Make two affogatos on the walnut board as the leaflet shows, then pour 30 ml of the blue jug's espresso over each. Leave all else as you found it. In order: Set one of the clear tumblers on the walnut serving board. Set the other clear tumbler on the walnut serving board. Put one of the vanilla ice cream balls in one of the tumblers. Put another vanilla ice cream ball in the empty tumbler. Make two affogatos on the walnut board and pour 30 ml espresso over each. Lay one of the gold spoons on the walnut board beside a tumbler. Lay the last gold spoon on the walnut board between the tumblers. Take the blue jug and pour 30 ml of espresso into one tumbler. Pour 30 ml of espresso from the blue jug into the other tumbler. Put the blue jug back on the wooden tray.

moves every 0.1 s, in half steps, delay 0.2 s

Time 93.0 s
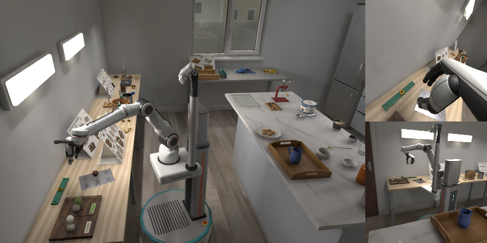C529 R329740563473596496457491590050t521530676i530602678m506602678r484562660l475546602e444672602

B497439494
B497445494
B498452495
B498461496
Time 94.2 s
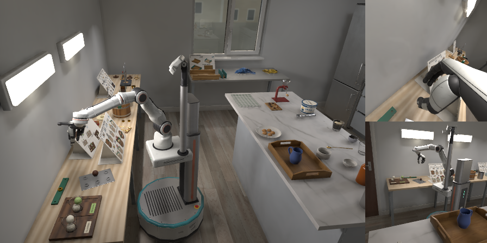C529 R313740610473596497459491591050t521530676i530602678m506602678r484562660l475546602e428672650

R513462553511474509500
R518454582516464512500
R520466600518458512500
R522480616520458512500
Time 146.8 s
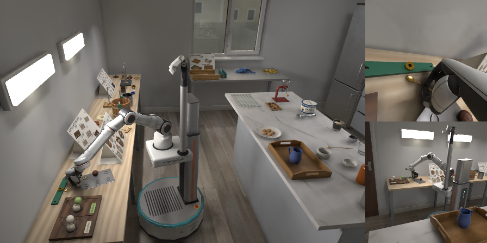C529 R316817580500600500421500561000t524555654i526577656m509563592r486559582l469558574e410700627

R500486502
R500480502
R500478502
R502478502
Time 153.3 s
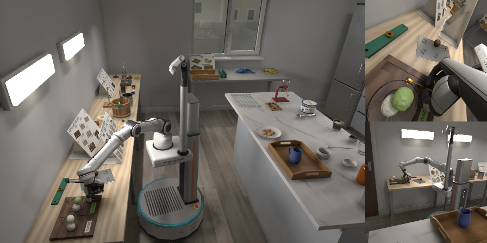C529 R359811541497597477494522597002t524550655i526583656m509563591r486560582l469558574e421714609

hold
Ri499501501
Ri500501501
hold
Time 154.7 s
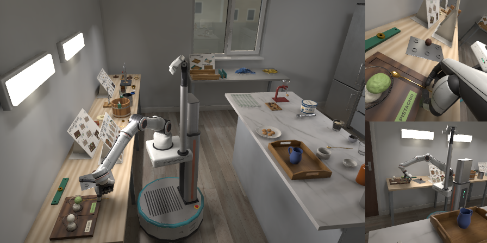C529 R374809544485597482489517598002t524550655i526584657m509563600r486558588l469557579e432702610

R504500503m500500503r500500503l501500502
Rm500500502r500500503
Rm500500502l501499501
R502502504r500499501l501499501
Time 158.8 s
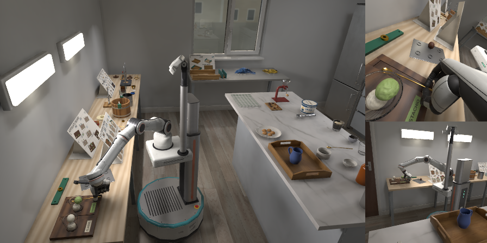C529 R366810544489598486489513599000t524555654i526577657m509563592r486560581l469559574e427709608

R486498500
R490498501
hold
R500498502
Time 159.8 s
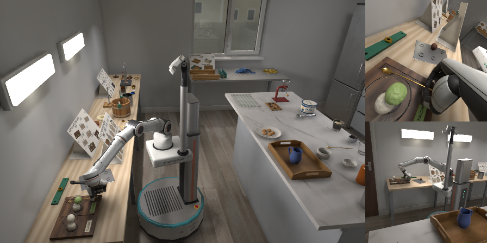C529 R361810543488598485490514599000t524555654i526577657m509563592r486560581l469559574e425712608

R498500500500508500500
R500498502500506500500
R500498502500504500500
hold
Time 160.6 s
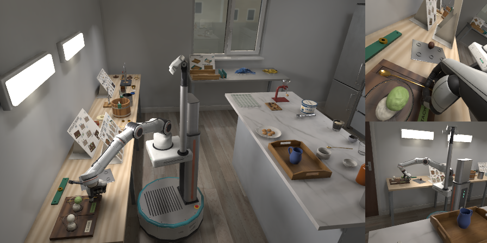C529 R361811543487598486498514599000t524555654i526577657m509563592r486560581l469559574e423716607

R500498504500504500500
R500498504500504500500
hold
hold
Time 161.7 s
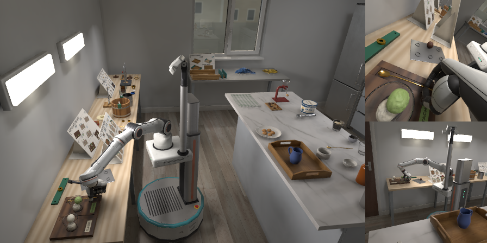C529 R361810544487598487501513599000t524554655i526577657m509563592r486560581l469559574e423717607

Rt500497500i499505500m500500503r500498503l500498503
Ri499503499m500499508r500498506l500498505
Rm500498510r500499505l500500505
Rm500498506r500500503l500500504
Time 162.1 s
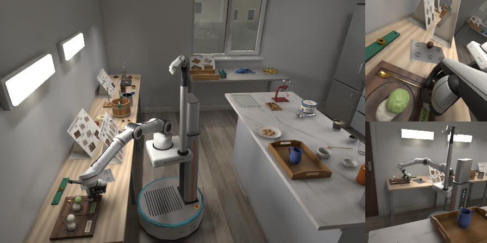C529 R361810544487598487501513599000t524551655i526582657m509563592r486559582l469558575e423717607

Rm500499505r500500503
Rm500500503r500500503l500500502
Rm500501503r500500503l501500502
Rr500500503
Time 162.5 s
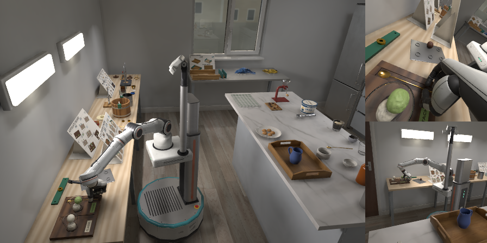C529 R361810544487598487501513599001t524550655i525584657m509561602r486558588l469557581e423717607

Rr500500503l501499501
Rr500499502l500499501
Rr500499502l500499501
R503482508l501499501
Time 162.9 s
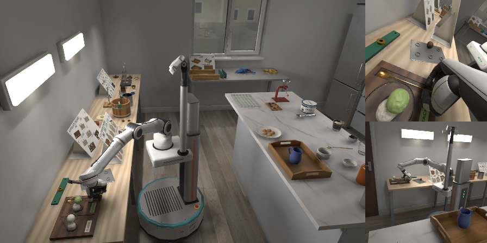C529 R361810544487598487501513599001t524550655i525584657m509561605r486558593l469557583e423717607

R506452513
R509432521
R513434527
R513456523500502500500
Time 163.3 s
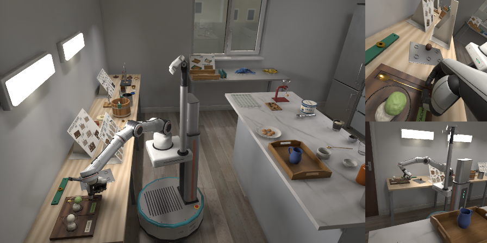C529 R361804545487598486501514599001t524550655i525584657m509561605r486557594l470555584e424713608

R505480511
hold
R500500504
hold
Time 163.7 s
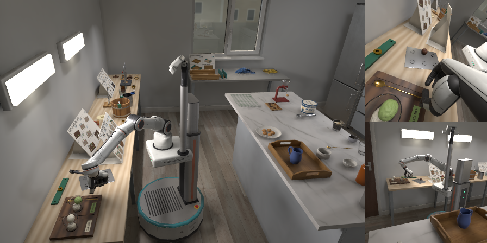C529 R363796548486598486502514599001t524550655i525584657m509561605r486557594l470555584e426704612

hold
Rt502508506i502494501m499498503r499499505l501498502
Rt502507506m499502507r499501507
Rt502509505i502494501m499502508r499501507l501498502
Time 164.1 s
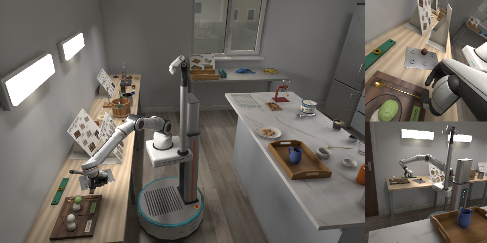C529 R363797549487598486502514599001t524550655i525583657m509561605r486557594l470555585e426704612

Rt501510503i502494501m499503508r500502507l502498502
Rt500508502i501494500m499503508r500501506
Rt499505502i501494500m500503508r500500505l502498502
Rt499503502i501494500m500502507r500499504l501498502
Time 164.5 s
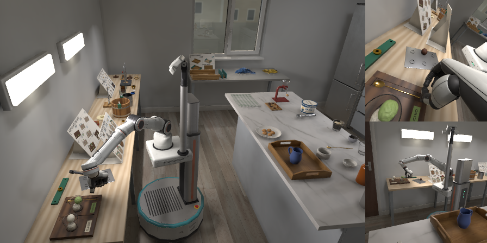C529 R363797549487598487502514599000t526560663i528577660m508563615r486558604l471552588e426704612

Rt499502502i501494500m500501505r500499504l501498503
Rt499502502i500494500m500500504r500499504l501499503
Rt499501502i500494500m500499504r500499504l501499503
Rt499501502i500494500m500499504r500499504l501499503
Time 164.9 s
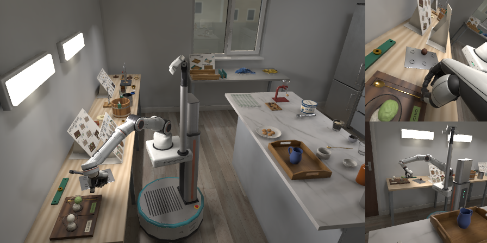C529 R363797549487598487502514599000t525560667i530576663m508566624r486557610l472550592e426704612

Rt499501501i500494500m500499504r500499504l501499503
R500492504t499501501i500494500m500500504r500499504l501499503
R497462510498498502500t499501501i499494500m500500504r500499504l501499503
R493430521497494506500t499500501i499494500m500500504r500499504l501499503
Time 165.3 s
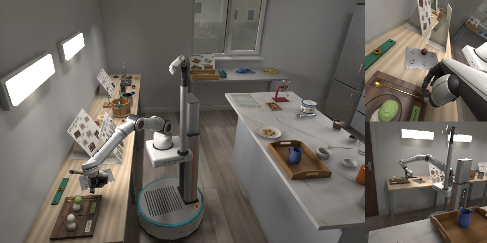C529 R363797549487598487502514599000t524557671i530574666m508565629r486555615l474548596e426704612

R483404540495486511500t498499502i499495500m500500504r500499504l501499503
R471396560496478513500t499497503i500497501m500500504r500499504l501499503
R463398579498472516500t499496503i500499501m500500504r500499504l501499503
R461406589500470518500i500501502m500500504r500500504l500499502
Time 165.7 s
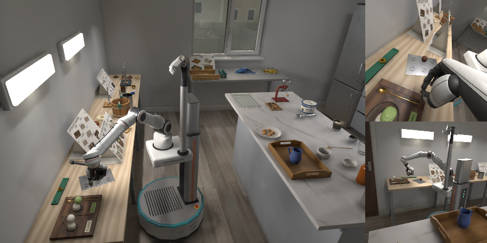C529 R360781554482597482493517598000t522554674i529570668m508564635r486554621l475547600e429693618

R459416594502468520500t499499501i500503502m500500504r500500504
R458424598503466522500i500503502m500500504r500500504
R456430604505464522500i500503502m500500504r500500504
R457434608505466522500i500502502m500501504r500500504
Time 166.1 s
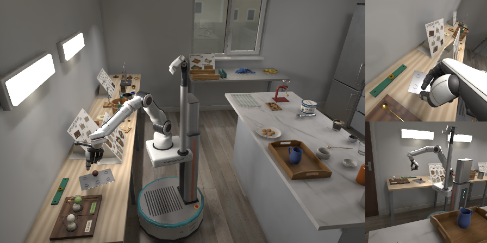C529 R351762573474594476468515594000t521550677i529572671m508565640r486553627l475546602e437673638

R455440612505466524500i500502502m500501504r500500504
R456444616505466526500i500502502m499501504r500500504
R460450616507466525500i500503502m499501504r500500504
R460454618507468525500i500503502m500501504r500500504
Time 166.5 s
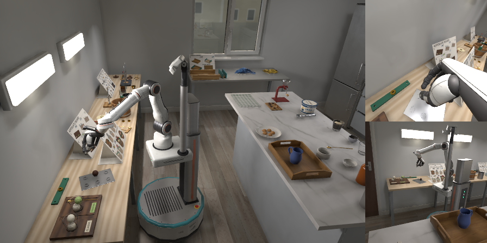C529 R341748595466589470442506581000t521550677i529575674m507566646r486553632l475546602e449662661

R460460620509470525500i500503502m500501504r500501504
R462464619511472525500i500503502m500501504r500501504
R463466623515474524500i500503502m500501504r500501504
R463468625517476524500m500501504r500501504
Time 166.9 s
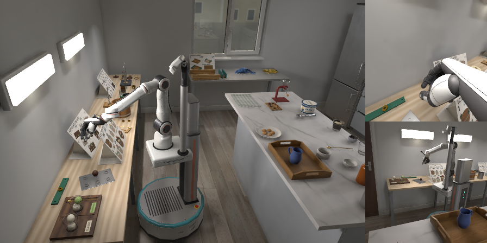C529 R332739620459584465424490564001t521550677i529580676m507567652r486554638l475546602e464658680

R467472623519478520500m500501504r500501504
R470476620518480518500m500501504r500501504
R480484583514486512500m500502504r500501504
R489492546509494505500m500502504r500501504
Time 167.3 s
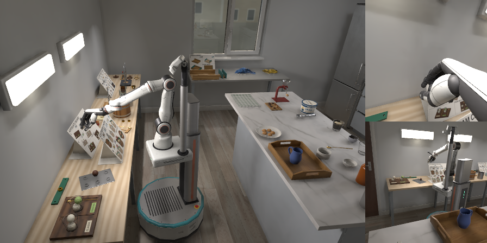C529 R324732647453582467416470546003t521550677i529582678m507568657r486555643l475546602e477659683

R493492527506498503500m499502504r500501504
R493492525506498503500m499502504r499501504
R495492525504496503500m500502504r499501504
R495494525504496502500m500502504r500502504
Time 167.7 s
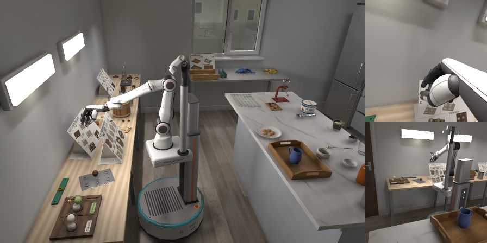C529 R321731657451582469415464538005t521551677i529582678m506571663r486556649l475546602e479660681

R495494525504498503500m500502504r500502504
R493492523504498503500m500503504r500502504
R495494525504496503500m500503504r500502504
R497498525504496501500m500503504r499502504
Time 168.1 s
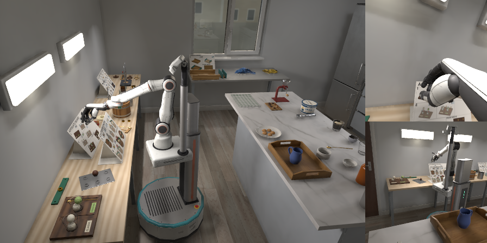C529 R320730662451582470415461534006t521551677i529582678m506574668r485559654l475546602e479660680

R496496531506494501500m500503503r499502504
R488492566512486503500m500503503
R479490605521478504500m499503503r500501501
R477492628524472501500m499503503
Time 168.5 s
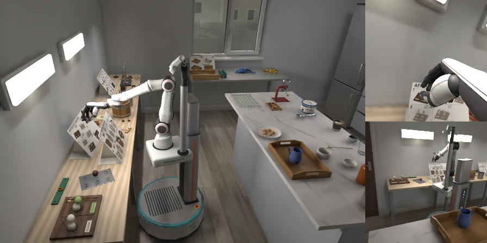C529 R319729668450582472414458528008t521550677i529582678m506578673r484562660l475546602e478659679

R478494630526470501500m500503503
R483498627524468501500m500502502
R485500625524466499500
R489504626526464497500
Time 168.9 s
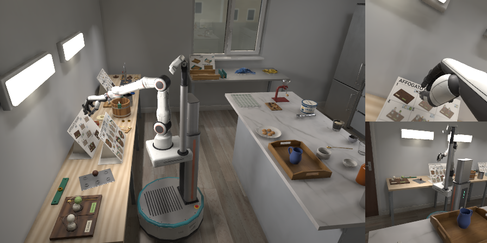C529 R314728696455587478411454500010t521550677i529582678m506582677r484562660l475546602e466658679

R493510626528460497500
R499514625530458496500
R503518623530456494500
R511522624531456492500
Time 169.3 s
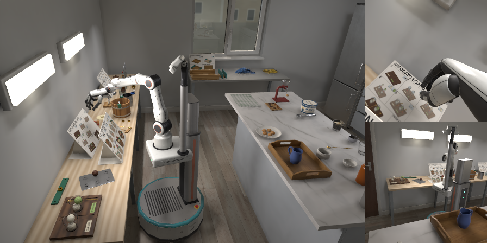C529 R313730724463591484415460466010t521550677i529582678m506583678r484562660l475546602e447661691

R519528623531456492500
R528532615531456490500
R536540610531458488500
R544546599528462484500
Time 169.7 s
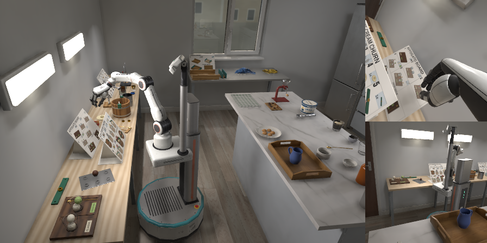C529 R317736752472596495431476432010t521550677i529582678m506583678r484562660l475546602e432670709

R552554592524462481500
R556566580520464479500
R559580571517466476500
R555590554511468474500
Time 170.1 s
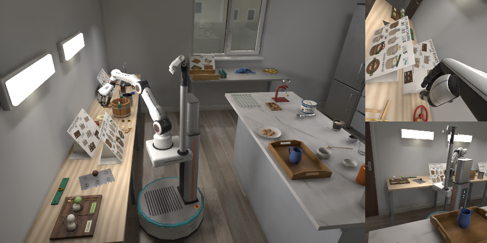C529 R328747774483598507453498412010t521550677i529582678m506583678r484562660l475546602e422684724

R550602542507468473500
R538614530501476478500
R528618519498486480500
R517608508494494485500
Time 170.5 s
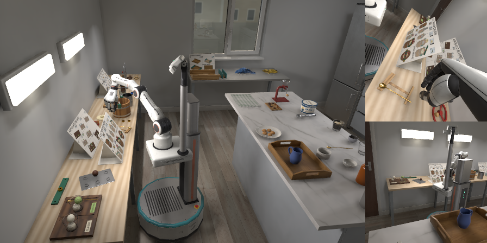C529 R340768787498599512476511404010t521550677i529582678m506583678r484562660l475546602e415699735

R508592503493498491500
R502570500495500495500
R502550498498500496500
R500524498
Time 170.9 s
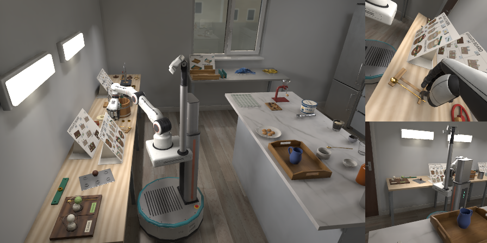C529 R344791789507600506481508402010t521550677i529582678m506583678r484562660l475546602e410714741

hold
hold
R502498498
hold
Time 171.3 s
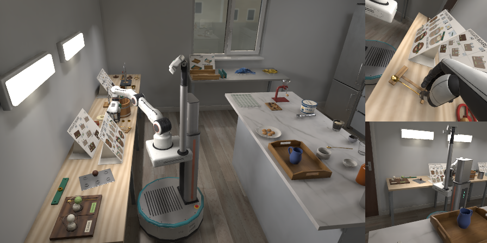C529 R344796789508599506481507402010t521551677i529582678m506583678r484562660l475546602e408719743

hold
R501498496
R501498494
hold
hold
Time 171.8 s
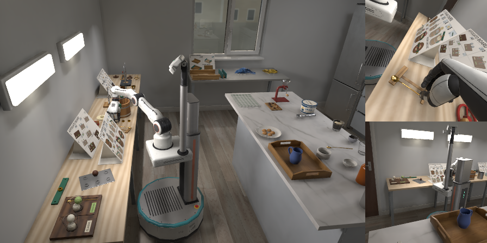C529 R344796789508599506481507402010t521551677i529582678m506583678r484562660l475546602e408719742

hold
R506520501500502500500
R509540505
R509546505
R506536503
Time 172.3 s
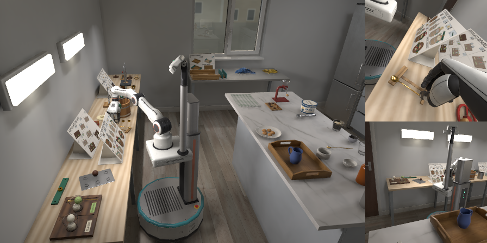C529 R344797789508599506481507402010t521551677i529582678m506583678r484562660l475546602e408718742

R504532500500502502500
R502526500
R502518498500500500500
R502510498
